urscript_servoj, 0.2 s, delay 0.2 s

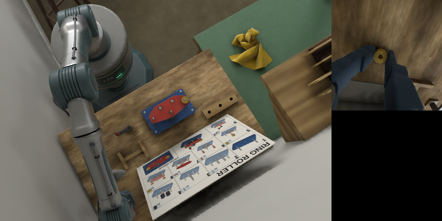R joints 15 47 64 -2 74 -103, 675 -182 16, -9 -1 -100, -100 2 9, 25. Torso joints 40. Camera 633 26 1033, -15 9 -98, 52 85 0
servoj([0.2625, 0.8209, 1.1167, -0.0350, 1.2870, -1.8063])
rq_move(183)
set_torso([0.040])

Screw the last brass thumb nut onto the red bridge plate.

servoj([0.2629, 0.8051, 1.1393, -0.0347, 1.2804, -1.8068])
rq_move(216)
